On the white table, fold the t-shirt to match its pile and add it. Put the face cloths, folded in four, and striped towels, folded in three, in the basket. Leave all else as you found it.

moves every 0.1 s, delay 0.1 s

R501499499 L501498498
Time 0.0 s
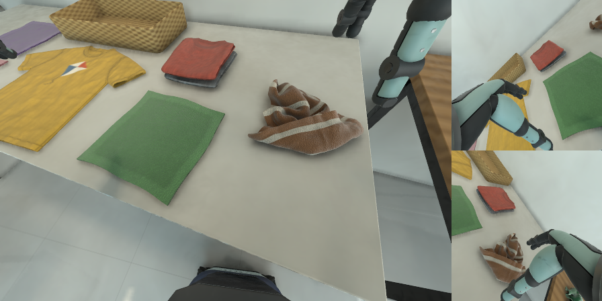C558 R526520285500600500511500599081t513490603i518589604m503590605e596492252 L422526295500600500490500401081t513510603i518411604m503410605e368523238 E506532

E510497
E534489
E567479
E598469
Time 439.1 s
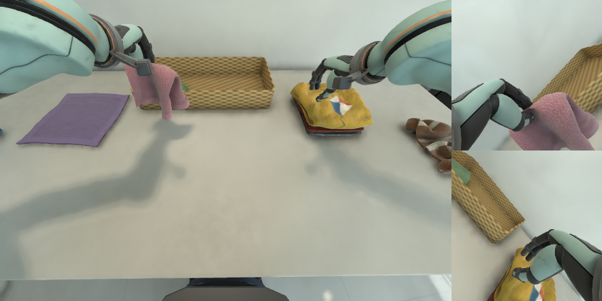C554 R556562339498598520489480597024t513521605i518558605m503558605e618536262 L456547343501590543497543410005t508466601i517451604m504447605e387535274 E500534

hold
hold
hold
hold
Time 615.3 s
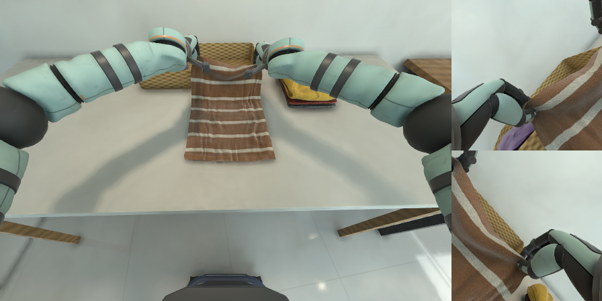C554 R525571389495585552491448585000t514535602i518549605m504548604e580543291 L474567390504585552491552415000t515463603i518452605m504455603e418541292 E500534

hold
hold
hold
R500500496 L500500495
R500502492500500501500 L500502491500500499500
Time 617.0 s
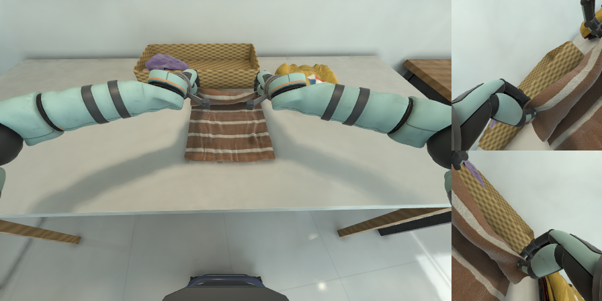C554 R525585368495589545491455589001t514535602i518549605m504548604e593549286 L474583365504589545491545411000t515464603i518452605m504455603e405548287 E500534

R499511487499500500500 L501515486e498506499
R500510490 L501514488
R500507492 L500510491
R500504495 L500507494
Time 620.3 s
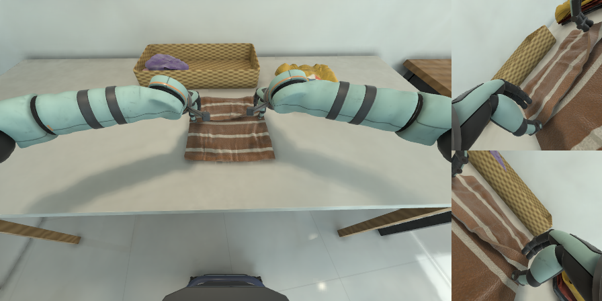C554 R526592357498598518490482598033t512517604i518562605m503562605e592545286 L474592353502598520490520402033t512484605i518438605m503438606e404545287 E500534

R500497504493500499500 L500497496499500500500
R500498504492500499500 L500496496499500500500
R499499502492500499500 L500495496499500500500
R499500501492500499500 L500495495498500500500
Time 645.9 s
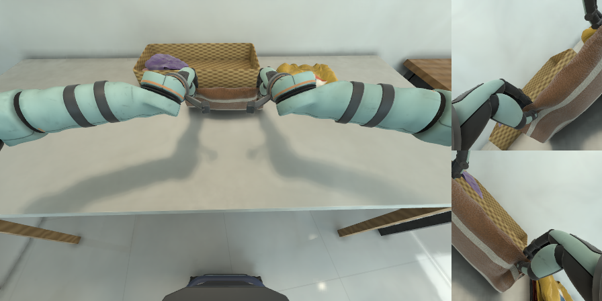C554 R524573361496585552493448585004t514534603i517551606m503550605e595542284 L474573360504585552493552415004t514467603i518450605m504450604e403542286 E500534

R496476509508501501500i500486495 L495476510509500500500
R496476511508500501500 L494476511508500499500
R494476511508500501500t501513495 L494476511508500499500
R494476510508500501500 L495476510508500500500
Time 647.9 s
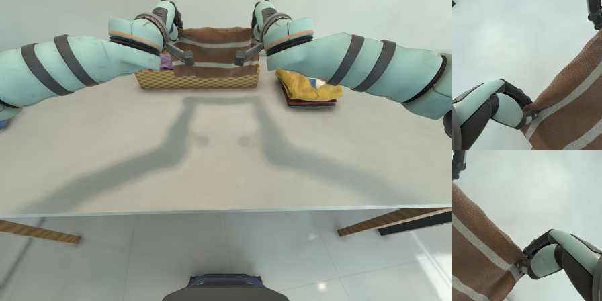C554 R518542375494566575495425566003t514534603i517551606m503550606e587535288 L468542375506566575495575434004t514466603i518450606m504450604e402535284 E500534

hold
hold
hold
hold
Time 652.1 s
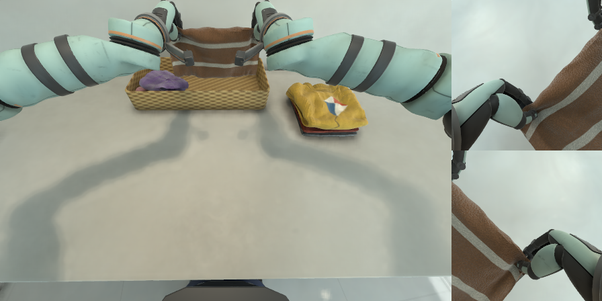C554 R518542375494566575495425566003t514534603i517551606m503550606e587535288 L468542375506566575495575434004t514466603i518450606m504450604e402536284 E500534

hold
hold
hold
hold
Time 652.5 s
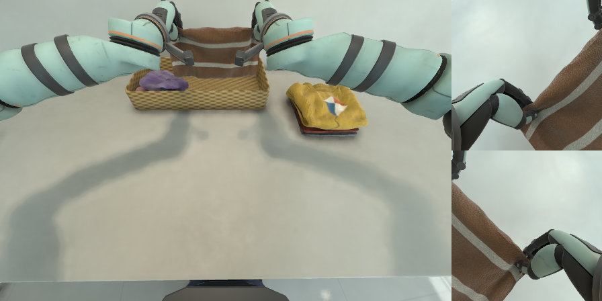C554 R518542375494566575495425566003t514534603i517551606m503550606e587535288 L468542375506566575495575434004t514466603i518450606m504450604e402536284 E500534

hold
hold
hold
hold
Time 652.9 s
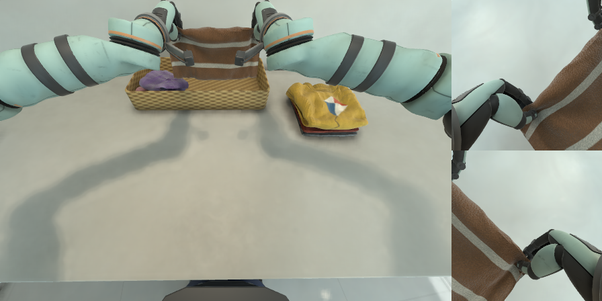C554 R518542375494566575495425566003t514534603i517551606m503550606e587535288 L468542375506566575495575434004t514466603i518450606m504450604e402536284 E500534

hold
hold
hold
hold
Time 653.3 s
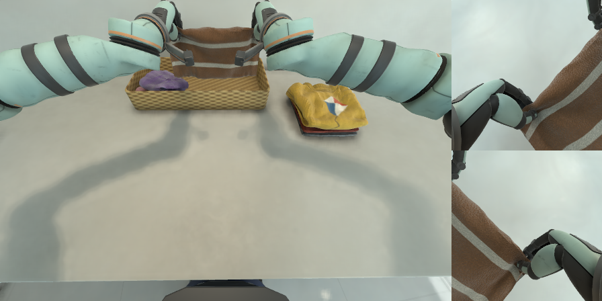C554 R518542375494566575495425566003t514534603i517551606m503550606e587535288 L468542375506566575495575434004t514466603i518450606m504450604e402536284 E500534

hold
hold
hold
hold
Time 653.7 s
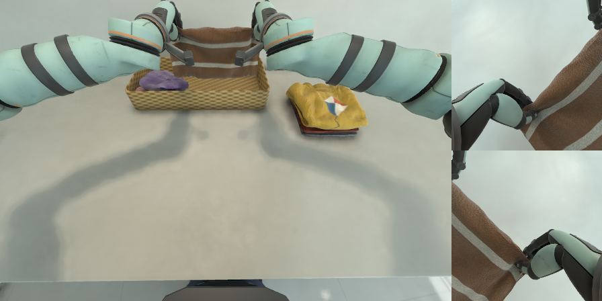C554 R518542375494566575495425566003t514534603i517551606m503550606e587535288 L468542375506566575495575434004t514466603i518450606m504450604e402536284 E500534

hold
hold
hold
hold
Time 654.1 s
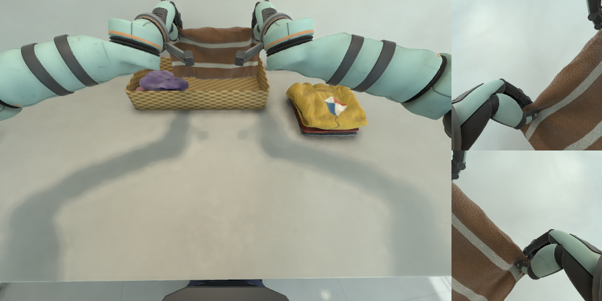C554 R518542375494566575495425566003t514534603i517551606m503550606e587535288 L468542375506566575495575434004t514466603i518450606m504450604e402536284 E500534

hold
hold
hold
hold
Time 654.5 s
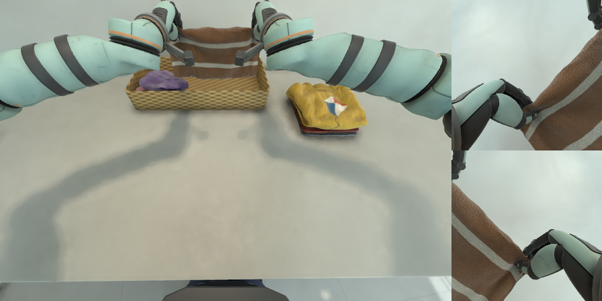C554 R518542375494566575495425566003t514534603i517551606m503550606e587535288 L468542375506566575495575434004t514466603i518450606m504450604e402536284 E500534

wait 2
R501498503 L501498503
R502498508501501500500 L502498508501500500500
R504500513502501500500 L503499514502500500500
R504501517502501500500 L504501519502500500500
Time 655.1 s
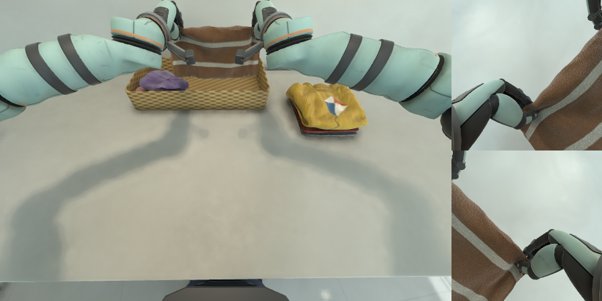C554 R519542377494566575495425566003t514534603i517551606m503550606e586536289 L468542377506566575495575434004t514466603i518450606m504450604e403536285 E500534

R505502522502501500500 L506502523502500500500
R505503524503501500500 L506503525503499500500
R505504524503501500500e484505506 L505504525503499499500e524506511
R505504524503502500500e481504506 L505505525503500499500
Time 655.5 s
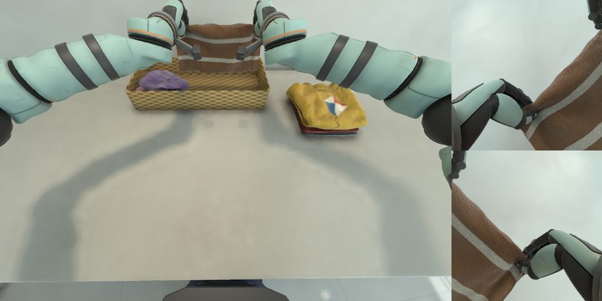C554 R521544388496563577496423563003t514534603i517551606m503550606e580538291 L471544389505563577495577437004t514466603i518450606m504450604e412539290 E500534

R505506525503502501500 L505507525503500500500
R505510526503501501500 L504510526503499500500
R504513525503501500500 L503513525503499500500
R503515522503501500500 L503516522503499500500
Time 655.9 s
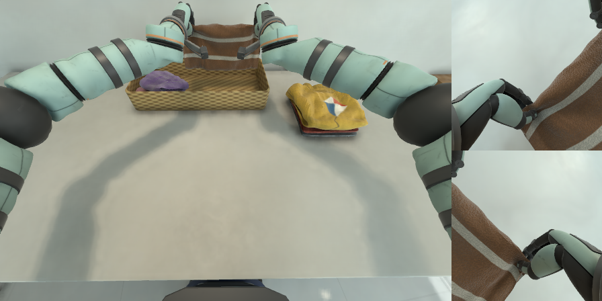C554 R523549401497560580498420560003t514534603i517551606m503550606e571542294 L473549401505560580496580440004t514466603i518450606m504450604e424543294 E500534

R502517517 L502517518
R501518512 L501518512502499500500
R501519507501501500500 L500519507
R500519504 L500520504
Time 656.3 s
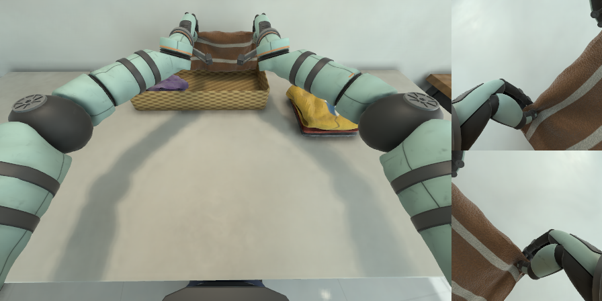C554 R524557408497559581498419559003t514534603i517551606m503550606e562548294 L474557409504558581497581442003t514466603i518450606m504450604e434549295 E500534

R500516501501500500500 L500516501
R500511499 L500510499
R500504498 L500504497
hold
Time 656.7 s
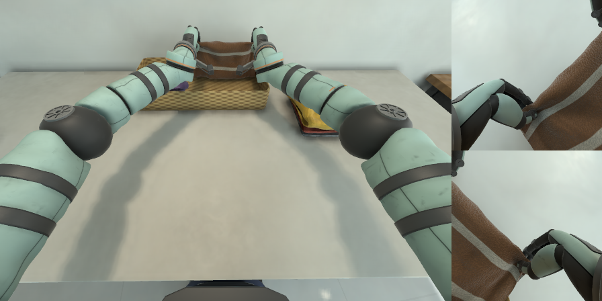C554 R524564410498558581498419558003t514534603i517551606m503550606e559551294 L474564411504558581497581442003t514466603i518450606m504450604e437552295 E500534

hold
R501497496
hold
L500498497
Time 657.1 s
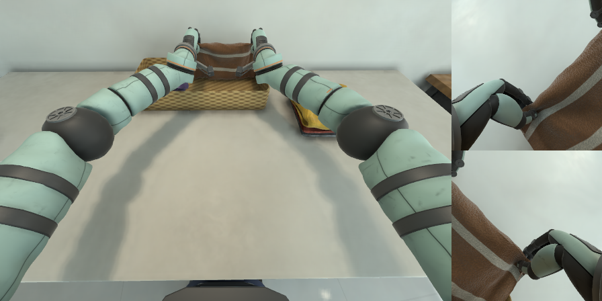C554 R524564410498558581498419558003t514534603i517551606m503550606e559552294 L474565411504558581497581442003t514466603i518450606m504450604e437552295 E500534

hold
hold
hold
L499497496
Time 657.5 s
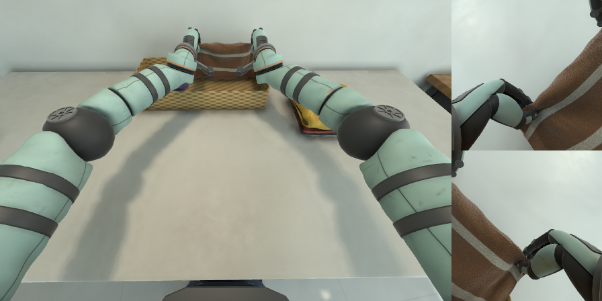C554 R524565410498558581498419558003t514534603i517551606m503550606e559552294 L474565411504558581497581442003t514466603i518450606m504450604e437552295 E500534

R501496496 L499496495
hold
R500497496
hold
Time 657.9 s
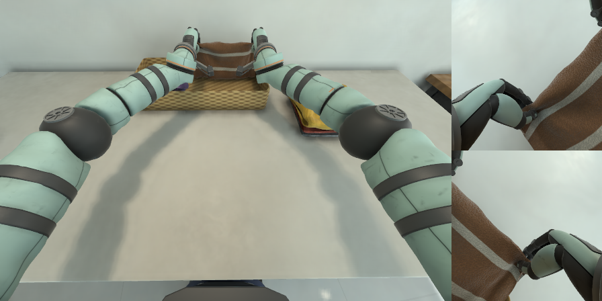C554 R524564410498558581498419558003t514534603i517551606m503550606e560551294 L474564410504558581497581442003t514466603i518450606m504450604e436552295 E500534

hold
hold
hold
hold
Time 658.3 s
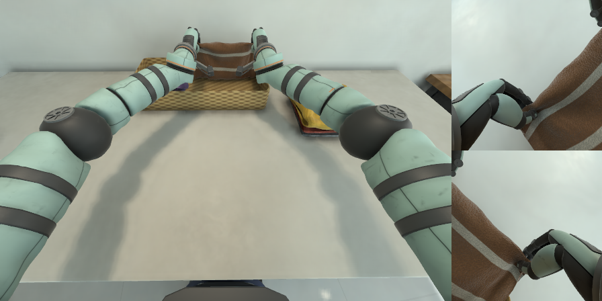C554 R524564410498558581498419558003t514534603i517551606m503550606e560551294 L474564410504558581497581442003t514466603i518450606m504450604e436552295 E500534

hold
hold
hold
hold
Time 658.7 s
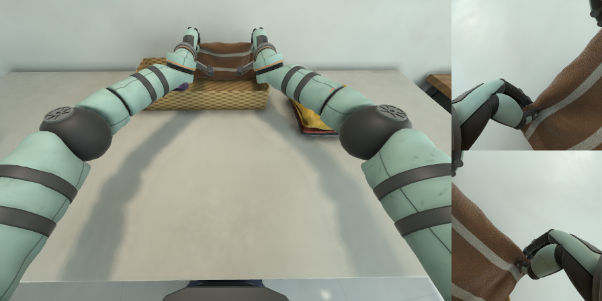C554 R524564410498558581498419558003t514534603i517551606m503550606e560551294 L474564410504558581497581442003t514466603i518450606m504450604e436552295 E500534

hold
hold
hold
R500502496499500500500 L499501496499500500500
R500506496 L499505496
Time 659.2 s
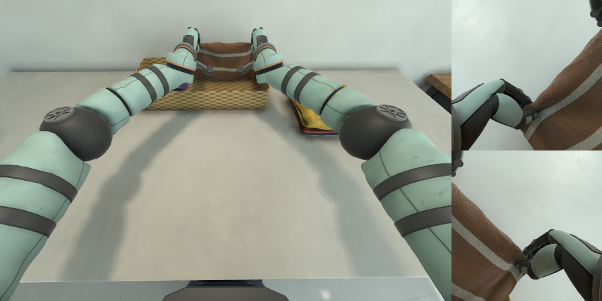C554 R524564410498558581498419558003t514534603i517551606m503550606e560552294 L474564410504558581497581442003t514466603i518450606m504450604e436552295 E500534

R499509496498500500500 L499508496498500500500
R499511494497500500500e496502500 L499510494496500500500
R500510491494500500500e503499500 L499510491494500500500e496499500
R500508488492500500500e506498500 L498509489493500500500e493496500
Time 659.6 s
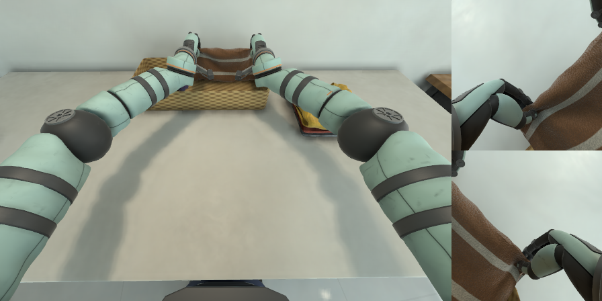C554 R523570408498562579498421562003t514534603i517551606m503550606e562552294 L473569409504562578497578438004t514466603i518450606m504450604e434553295 E500534

R500507487492500500500 L499506488492500500500
R501506488491500499500 L499505487491500501500
R501505489491500499500 L500506488491500501500t501486495
R500504490491500500500 L500505490491500501500
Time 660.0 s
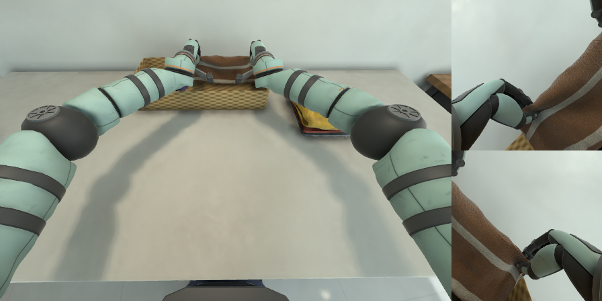C554 R523574404498571570498430571004t514534603i517551606m503549606e566550294 L473574404504571570496570429004t514467603i518451605m504451604e429550294 E500534

R500504490491500500500 L500504491491500501500m500506498
R500503491491500500500t501514494 L499503491491500500500
R500503491491500500500 L499503491491500500500
R500504491491500500500 L500504491491500500500t501485494i499514495
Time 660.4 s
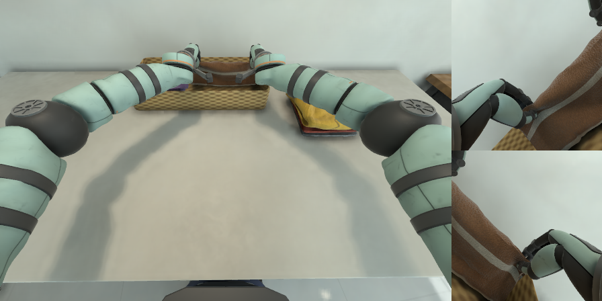C554 R523577400498580560498440580004t514533603i517550605m503549605e568547294 L473576401503580560496560420004t514467603i518451605m504451605e428547294 E500534

R501504491491500499500 L500504491491500501500
R500504491491500499500t501515494 L500504491491500501500
R500504491491500500500 L500504491491500500500m500506498
R500504491492500500500 L500504491491500500500
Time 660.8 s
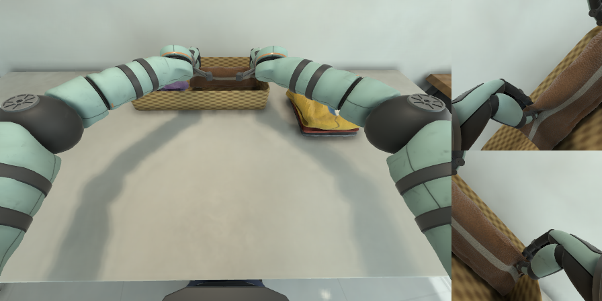C554 R523580397499588548498452588004t514533603i517550605m503549605e568546294 L473579397502588548495548412004t514468604i519452606m504452604e428545294 E500534

R500504491492500500500e494496501 L499504491492500501500t500483493
R500504491491500500500 L500504491492500501500i498513495
R500504491491500500500 L500505491491500500500
R500505491491500500500 L500505491491500500500
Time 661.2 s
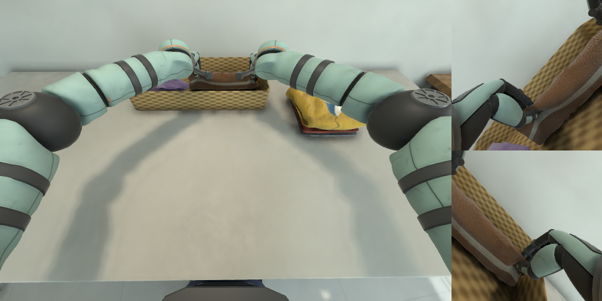C554 R523583393499593536498464593004t514532603i517549605m503548605e567544294 L473582394502593536495536407003t514468604i517452605m503453605e428544295 E500534

R500505491491500499500 L499505491491500501500i500514495
R500505491491500499500 L499506491491500501500e509498502
R500506491491500500500 L500506490491500500500m500505498
R501506491491500500500 L500505491492500500500t501481493m500506498
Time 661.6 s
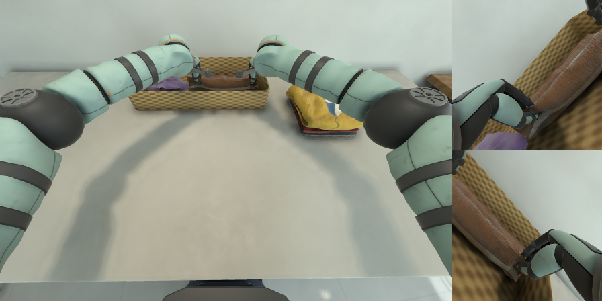C554 R523586390499597523497477597004t514532604i517549605m503548605e566544294 L473586390501597523495523403003t515469604i519453606m503453605e430543295 E500534

R501505491492500500500 L500505491492500501500t500481492
R500505492494500499500 L500505491493500501500
R500503493495500499500 L500502493495500500500t500480492
R500501494496500500500t501517493 L500501495496500500500
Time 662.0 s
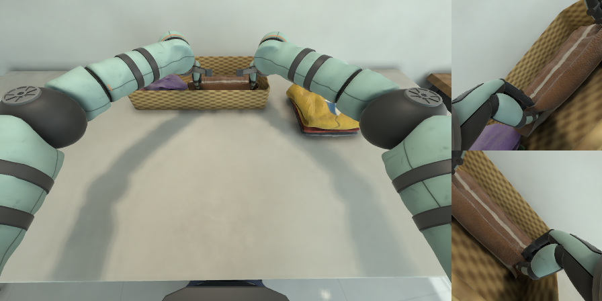C554 R523589387500599512497488599004t514532604i517549605m503548605e564544294 L473589387500599512495512401003t515469605i519454606m503454605e431543295 E500534

hold
L500499497
hold
hold
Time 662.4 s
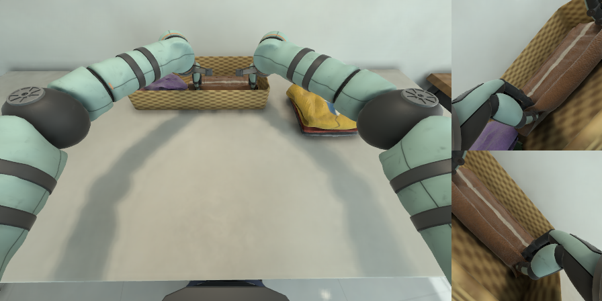C554 R523589386500600510497490599004t514532604i517549605m503548605e564544294 L473589386500600510495510401003t515470605i519454606m503454605e432544295 E500534

hold
hold
R500499498 L500498498
L500499499
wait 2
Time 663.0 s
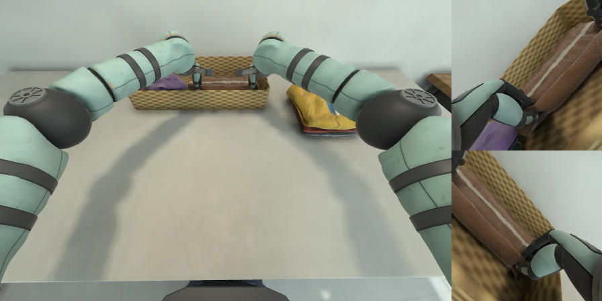C554 R523590386500600510497490599004t514532604i517549605m503548605e563544294 L473590387500600510495510401003t515470605i519454606m503454605e432544295 E500534

hold
Lt500481493m501505498
L500497497t499489496i498506497m501502499
R501498496499500500500t500512495i500491497m500497498 L500497496499500500500t498499499i498499499m501497500
R500497496t500503499i501498499m500501500 L500497495t498501500i499497500
R500497496499500500500t499494500i501505500m500506500 L500497495499500500500t498507500i499492500m500492501
R500497495498500500500t499495500i501503500m500504500 L500497495t499503500i500496500m500496501
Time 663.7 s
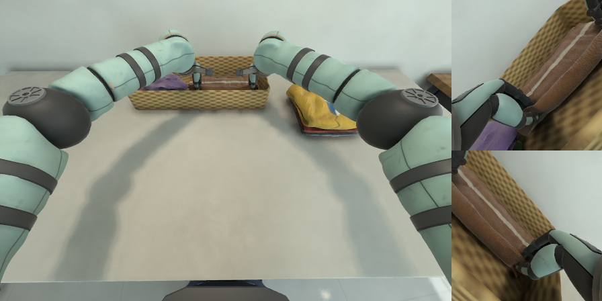C554 R523589386500600509497491600006t514530604i517550605m503549605e563544294 L473589386500600509495509401008t513471605i518450606m504451605e432543295 E500534

R501497495t499490500i500508500m500509500 L500497495499499500500t499508499i500493499m500493500
R500497495499500500500t499495500i500504500m500503500 L499498495498499500500t500502500i500499500m500499500
R500497495499500500500t500493500i500507500m500507500 L500498495t500506500i500494500m500494500
R500497496499500500500t500497500i500503500m500503500 L500497496499500500500t500502500i500498500m500497500
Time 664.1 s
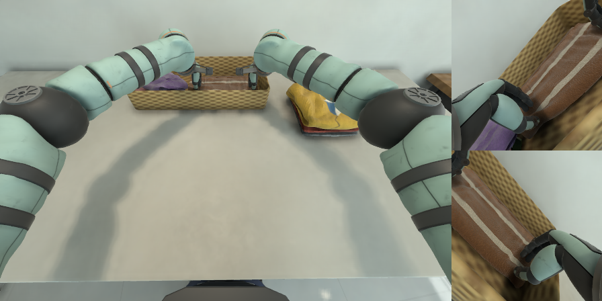C554 R523589385500600507497493600021t513523604i518556605m503556605e564544294 L473589385500600507495507400020t512477604i518445605m504445605e432543295 E500534

R500498496499500500500t500494500i500506500m500506500 Lt500507500i500493500m500493500
L500498497
hold
hold
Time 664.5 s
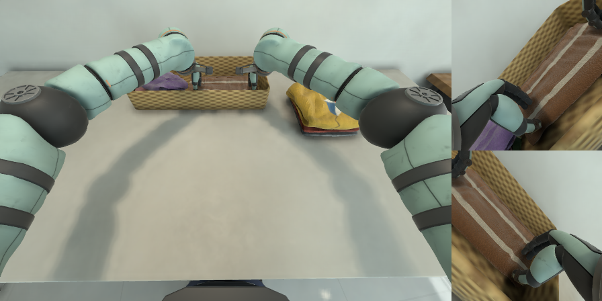C554 R523589384500600505497495600032t513517604i518562605m503562605e564544294 L473589384500600506495506400032t512483605i518438605m504438606e432543295 E500534

hold
hold
R501495497 L500495497
R501492497 L500492497
R500489496501500500500 L500489496
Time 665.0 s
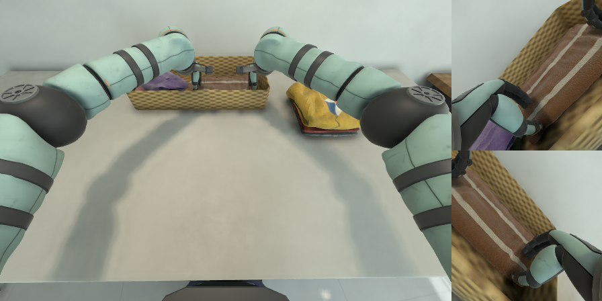C554 R523587384500600505497495600034t513516604i518563605m503563605e565543294 L473587384500600506495506400035t512485605i518437605m504437606e431542295 E500534

R499487495 L500487495501501500500
R500486496501500500500 L500486496
R500486496502500500500e499493500 L501486496501500500500
R500488496 L500489496501500500500
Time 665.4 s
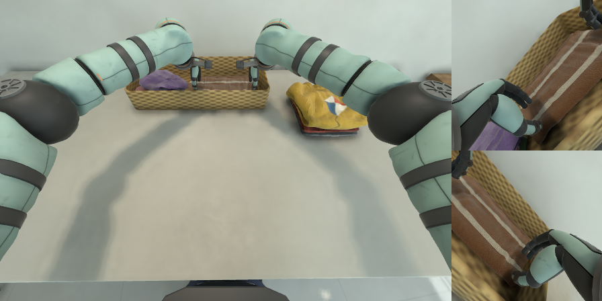C554 R523582383500600507497493600034t513516604i518563605m503563605e567540294 L473582383500600507495507400035t512485605i518437605m504437606e430540294 E500534

R500491497 L500492497
L500496498
R500498498
L500498498
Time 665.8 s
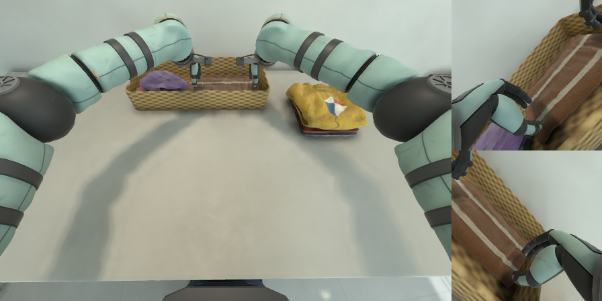C554 R523581383500600508497492600034t513516604i518563605m503563605e567539294 L473581383500600507495507400035t512485605i518437605m504437606e429539294 E500534

hold
R500497498 L500497497
R501492497501500500500 L499492497501500500500
R502485495502500500500 L498485496502500500500
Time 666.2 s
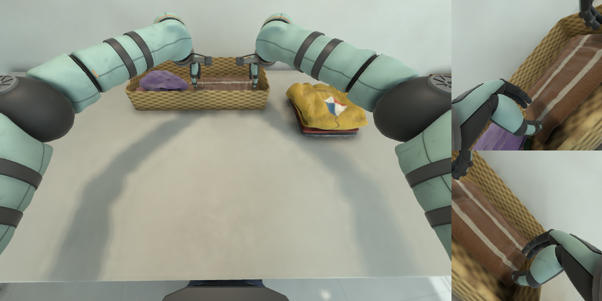C554 R523580382500600508497492600034t513516604i518563605m503563605e567538294 L473580383500600508495508400035t512485605i518437605m504437606e429538294 E500534

R503477493502499500500 L497477493503500500500
R504472490503499500500 L496472490503500500500
R506470487504500500500 L494470486504500499500
R508471484504500500500 L491471484504501499500
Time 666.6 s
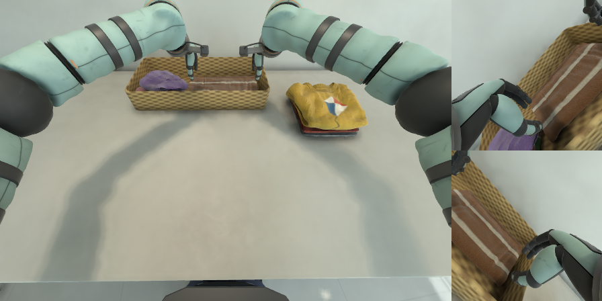C554 R525569379500599513497487599034t513516604i518563605m503563605e574533292 L471569380501599513495513401035t512485605i518437605m504437606e422533292 E500534

R511475481503499500500 L489475482503501500500
R514479479502498501500 L487479479502501500500e478488490
R517482476501498501500 L484482476501502500500
R520484472501498500500 L481484472501502500500
